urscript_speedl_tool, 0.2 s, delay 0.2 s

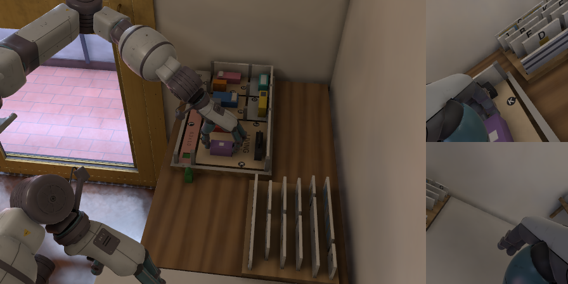R -165 792 429, 0 100 -1, 93 0 -37, 119, tips 21 -14 152, 30 130 154, 6 130 155. L 30 1002 1021, 0 100 2, -99 0 13, 67, tips 22 -13 153, 30 -100 154, 6 -101 154. Base. Camera 1042, 0 70 72, 100 0 0

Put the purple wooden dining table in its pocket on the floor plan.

speedl(in_tool([0.000, 0.000, 0.000, 0.00, 0.00, 0.00]), a=5) # right
rq_move(0) # right
set_thumb([0.000, 0.000, 0.000]) # right
set_index([0.000, 0.000, 0.000]) # right
set_middle([0.000, 0.000, 0.000]) # right
speedl(in_tool([0.000, 0.000, 0.006, 0.00, 0.00, 0.00]), a=5) # left
rq_move(109) # left
set_thumb([-0.004, 0.091, 0.006]) # left
set_index([0.002, -0.058, 0.005]) # left
set_middle([-0.003, -0.042, 0.005]) # left
set_base([0.000, 0.000, 0.00])
